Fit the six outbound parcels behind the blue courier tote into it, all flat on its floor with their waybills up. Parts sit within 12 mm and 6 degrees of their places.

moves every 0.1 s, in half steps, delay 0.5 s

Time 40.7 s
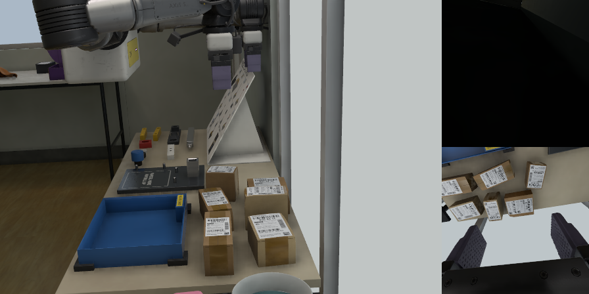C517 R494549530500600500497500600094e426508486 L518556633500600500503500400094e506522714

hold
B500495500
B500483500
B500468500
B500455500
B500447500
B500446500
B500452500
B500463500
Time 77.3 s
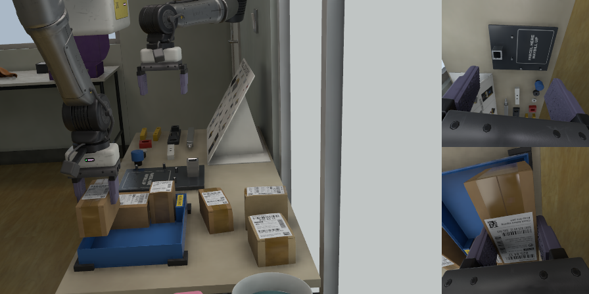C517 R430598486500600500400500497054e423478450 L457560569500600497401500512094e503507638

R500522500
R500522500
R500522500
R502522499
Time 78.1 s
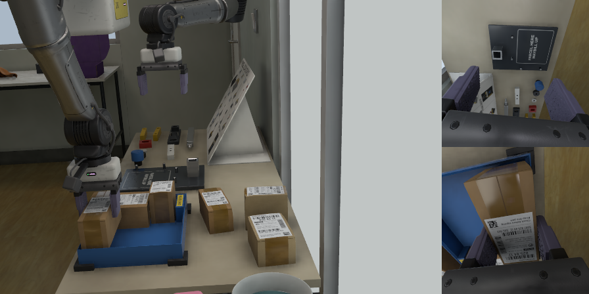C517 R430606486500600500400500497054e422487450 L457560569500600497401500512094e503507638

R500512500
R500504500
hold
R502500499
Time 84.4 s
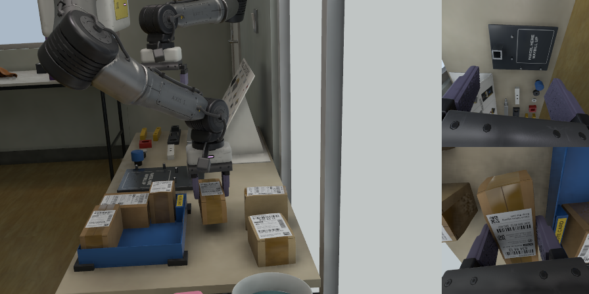C517 R484603510500600500400500495054e435514457 L457560569500600497401500512094e503507638

R474500470500538500500
R474500470500538500500
R474500470500538500500
R474498470500538500500
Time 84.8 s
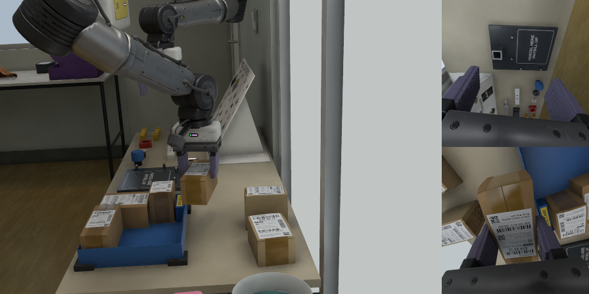C517 R479592503500600500403500524054e430502453 L457560569500600497401500512094e503507638

R474498470498538501500
R475500471498538501500
R475500471500538500500
R474498470500538500500
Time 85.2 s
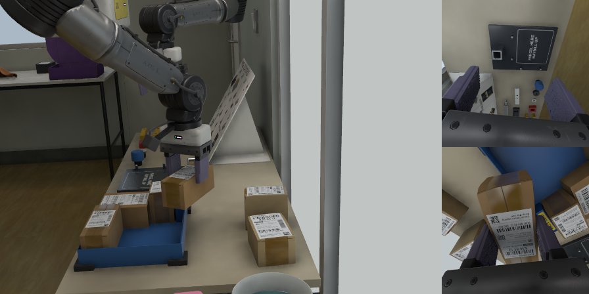C517 R473592497500600500414500551054e427494452 L457560569500600497401500512094e503507638

R474498470500538500500
R474500470500538500500
R475500471500538500500
R475500471500536500500
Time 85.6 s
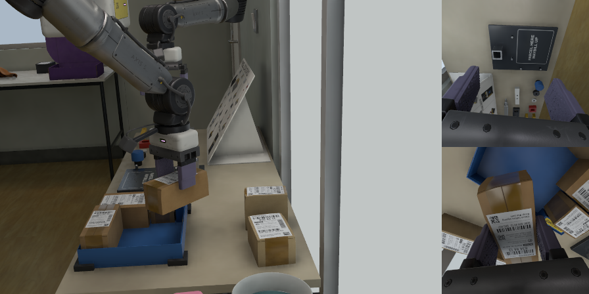C517 R468592490500600500432500574054e425487451 L457560569500600497401500512094e503507638

R474498470500536500500
R474498470500538500500
R477500473500536500500
R479504476500530500500
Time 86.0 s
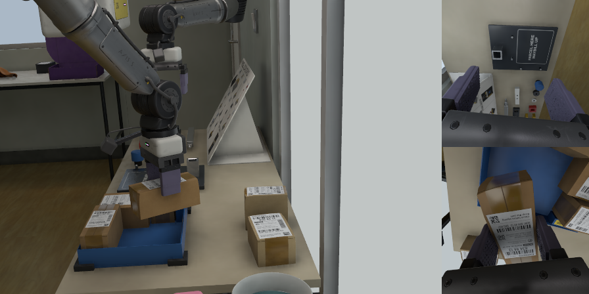C517 R462592483500600500460500592054e424481450 L457560569500600497401500512094e503507638

R486510483498520501500
R492514491498510501500
R497510497500504500500
hold
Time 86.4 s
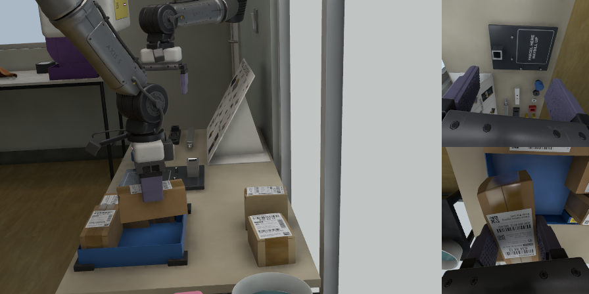C517 R457592477500600500484500599054e423476451 L457560569500600497401500512094e503507638

hold
hold
R501500502
R500504500
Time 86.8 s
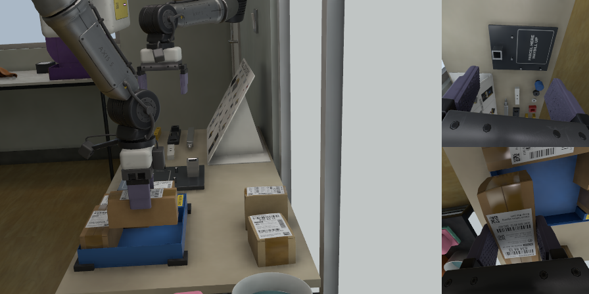C517 R454595474500600500497500600054e423477451 L457560569500600497401500512094e503507638

R500510500
R500516500
R500520500
R500522500
R500522500
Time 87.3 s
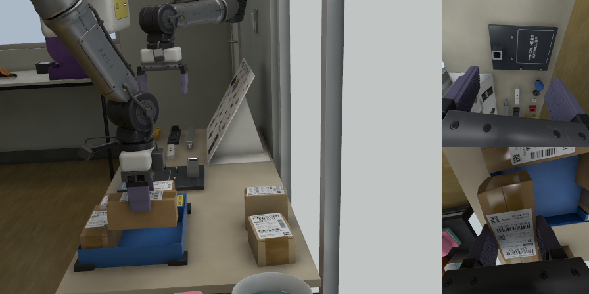C517 R454595474500600500497500600054e423477451 L457560569500600497401500512094e503507638

R500522500
R500522500
R500522500
R500522500
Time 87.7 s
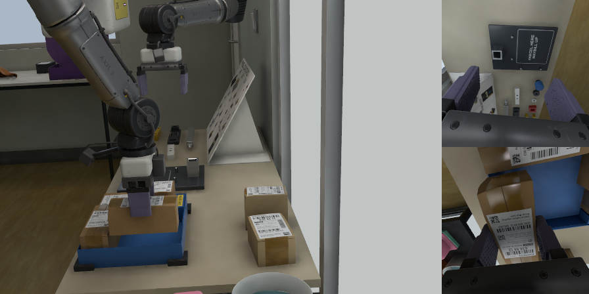C517 R454600474500600500497500600054e424481450 L457560569500600497401500512094e503507638

R500522500
R500522500
R500522500
R500520500
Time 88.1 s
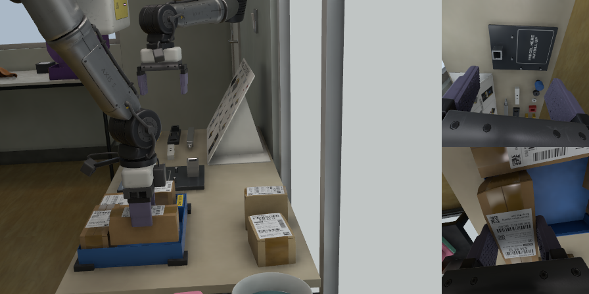C517 R454604474500600500497500600054e424486451 L457560569500600497401500512094e503507638

R500518500
R502512499
R502506499
hold
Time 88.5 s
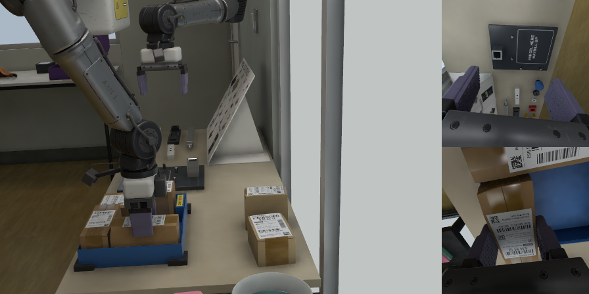C517 R454609474500600500497500600054e424491451 L457560569500600497401500512094e503507638

R500500500
hold
hold
R500500500500500500513
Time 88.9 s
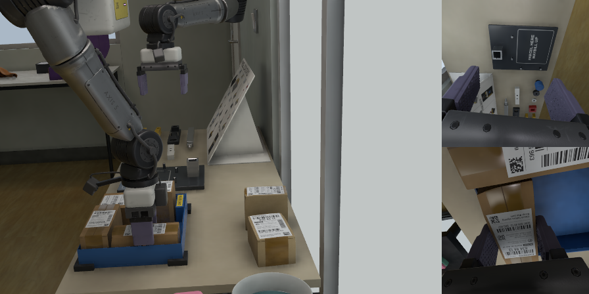C517 R454613474500600500497500600054e424494451 L457560569500600497401500512094e503507638

hold
hold
hold
hold
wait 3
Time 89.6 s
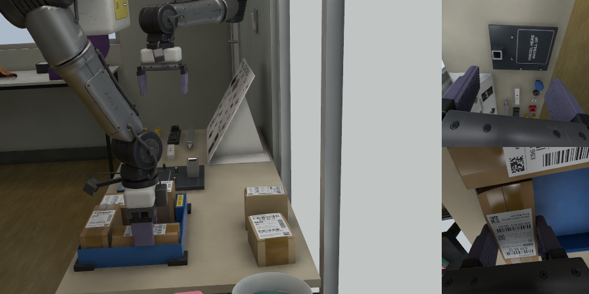C517 R454613474500600500497500600059e424494451 L457560569500600497401500512094e503507638

R500494500
R500482500
R503462500500498500500
R507446499500494500500
R520448499500486500500
R533458498500476500503
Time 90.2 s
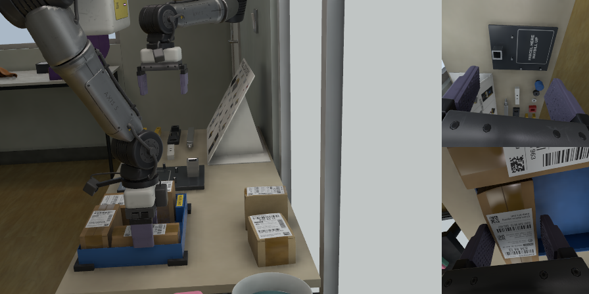C517 R454612474500600500497500600067e424494451 L457560569500600497401500512094e503507638

R540478500500468500500
R546492498500464500506
R547500499500464500500
R547500499500464500504
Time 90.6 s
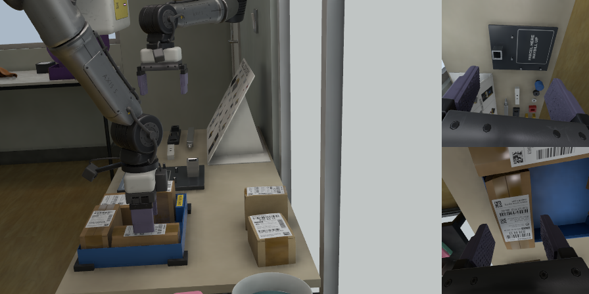C517 R456602474500600500492500600067e424485450 L457560569500600497401500512094e503507638

R547500499500462500500
R548500498500462500504
R548500498500464500500
R547500499500464500504
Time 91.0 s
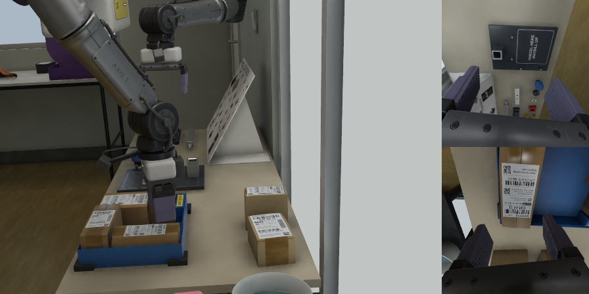C517 R466599474500600500467500594073e425486451 L457560569500600497401500512094e503507638

R547500499500462500500
R548500498500462500504
R548500498500464500500
R547500499500464500500
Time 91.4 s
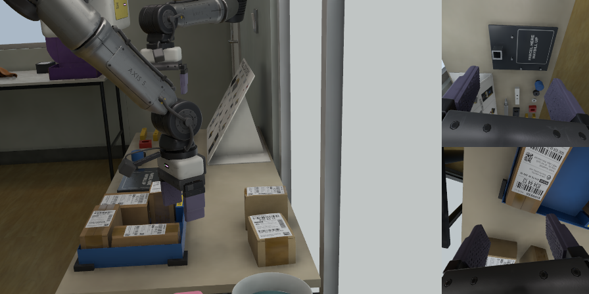C517 R476599473500600500442500581081e427492451 L457560569500600497401500512094e503507638

R546500498499464498500
R546500498499464498500
R547500499500462500500e525526510
R547500499500462500500e528522511
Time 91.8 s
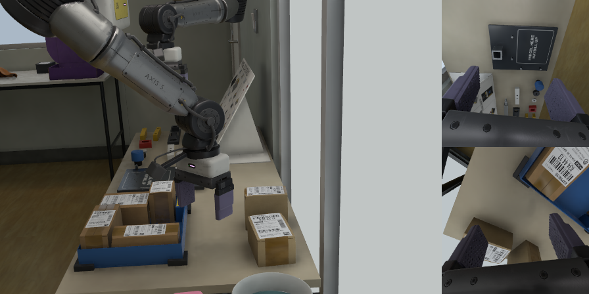C517 R486599473500600500421499562089e429499452 L457560569500600497401500512094e503507638

R548500498500464500500
R547500499500464500500
R547500499500464500500
R546500498500464500500
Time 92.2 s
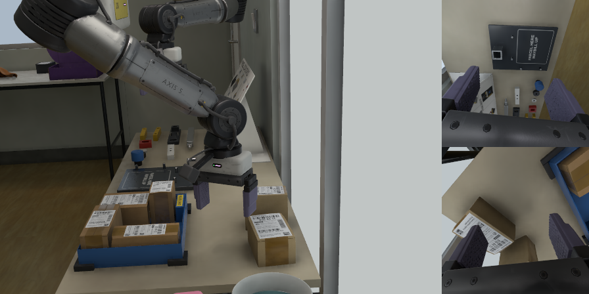C517 R496600473500600500407500537089e434505454 L457560569500600497401500512094e503507638

R544500499500466500500
R537500500499472498500
R526500499499482498500
R511500498500490500500
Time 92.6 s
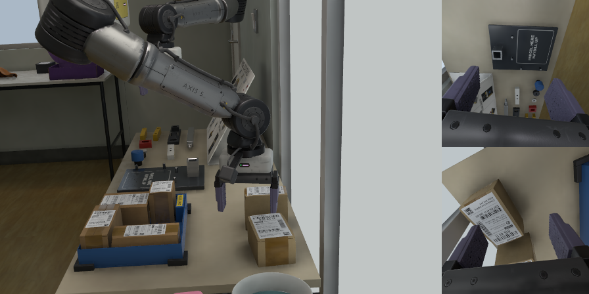C517 R507600473499600500401499511089e439510457 L457560569500600497401500512094e503507638

hold
hold
R500500500
hold
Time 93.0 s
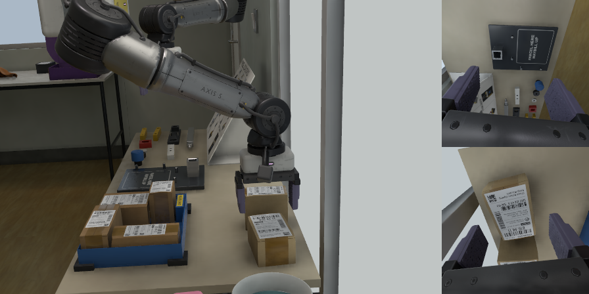C517 R515600472500600500401500489089e444514460 L457560569500600497401500512094e503507638

hold
R500502500
R501508502
R500520503
R500530506
R498540507
R498544507
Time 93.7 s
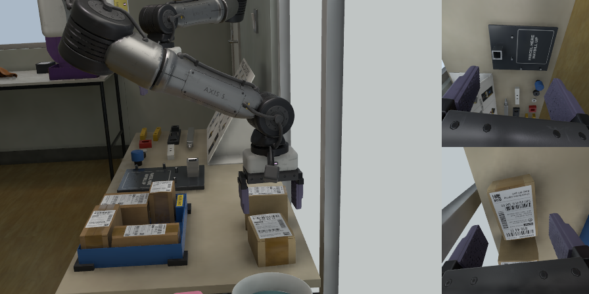C517 R515600472500600500401500488089e445514460 L457560569500600497401500512094e503507638

R500542506
R498534504500498500481
R500522503
R500512503
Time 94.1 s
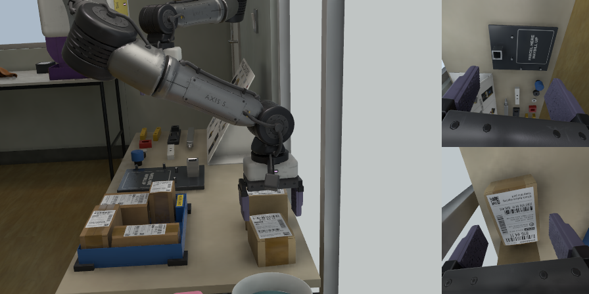C517 R515606473500600500401500488089e446518462 L457560569500600497401500512094e503507638

R500504500
hold
hold
hold
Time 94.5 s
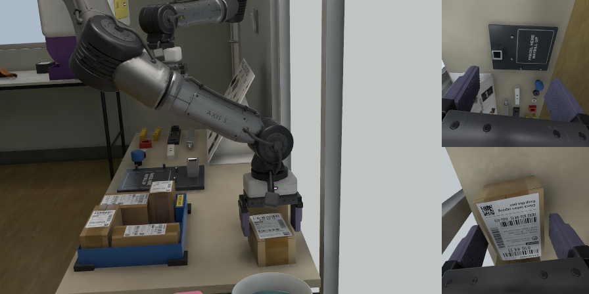C517 R515613474500600500401500487089e447523465 L457560569500600497401500512094e503507638

R500500500500500500496
hold
hold
R500494500
